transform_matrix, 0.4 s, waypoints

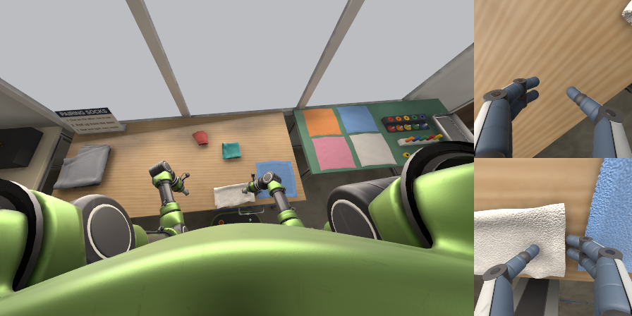R 296 -112 819, 0 9 -100, 8 -99 -9, 42, tips 0 -30 146, 12 29 147, -12 29 147. L 347 294 881, 13 0 -99, -81 -57 -11, 42, tips 0 30 145, 12 -29 147, -12 -30 147. Base. Head -5 66. Camera 91 -5 1821, 41 -4 -91, -9 -100 0
right matrix: 0.997 0.078 -0.003 0.296 0.078 -0.993 0.093 -0.112 0.005 -0.092 -0.996 0.819; gripper: 0.042; thumb: 0.000 -0.030 0.146; index: 0.012 0.029 0.147; middle: -0.012 0.029 0.147
left matrix: 0.569 -0.811 0.134 0.347 -0.819 -0.574 -0.002 0.294 0.079 -0.109 -0.991 0.881; gripper: 0.042; thumb: 0.000 0.030 0.145; index: 0.012 -0.029 0.147; middle: -0.012 -0.030 0.147
base: 0.000 0.000 0.000
head: -0.087 1.150

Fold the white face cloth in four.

right matrix: 0.997 0.077 -0.003 0.296 0.077 -0.993 0.091 -0.108 0.004 -0.091 -0.996 0.818; gripper: 0.032; thumb: 0.000 -0.025 0.146; index: 0.012 0.024 0.147; middle: -0.012 0.024 0.146
left matrix: 0.570 -0.811 0.134 0.347 -0.818 -0.575 -0.003 0.294 0.080 -0.108 -0.991 0.881; thumb: 0.000 0.029 0.146; index: 0.012 -0.030 0.147
head: -0.086 1.150
